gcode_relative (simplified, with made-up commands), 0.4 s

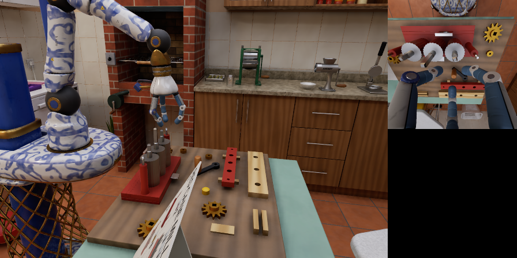R 439 10 218, 9 -2 -100, 49 87 3, 44, tips 0 -30 147, 25 15 147, -28 16 146. Base. Camera 688 -783 496, -18 92 -35, 98 20 1

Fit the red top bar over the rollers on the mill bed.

G91 G1 X93.0 Y32.2 Z-33.3 A0.6 B2.5 C0.4 S45.9
M100 (middle) 1.2 -0.9 0.0
